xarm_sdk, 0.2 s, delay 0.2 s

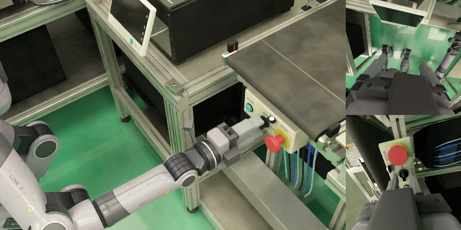R 587 -460 750, 100 -1 1, 1 1 -100, 30. L 399 -59 1052, 0 0 -100, 0 -100 0, 94. Camera 158 -907 1506, 29 59 -75, 84 -53 -9
right.set_servo_cartesian([587.0, -460.3, 750.3, -89.7, 0.8, -90.6])
right.set_gripper_position(271)
left.set_servo_cartesian([399.3, -58.8, 1052.0, 180.0, 0.0, 0.0])
left.set_gripper_position(850)

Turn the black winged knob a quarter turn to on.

right.set_servo_cartesian([526.3, -457.1, 749.9, -89.7, 0.9, -90.6])
left.set_servo_cartesian([399.2, -58.8, 1052.0, 180.0, 0.0, 0.0])
